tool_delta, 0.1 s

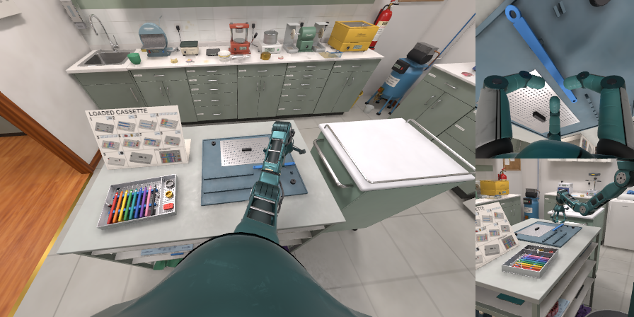R 189 640 502, -15 99 -2, -79 -13 -60, 34, tips 0 -26 136, 21 12 136, -22 12 136. Base. Camera 693, 0 78 63, 100 0 0

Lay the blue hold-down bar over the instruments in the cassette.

R500499499501500500501t500501500i500501500m500501500
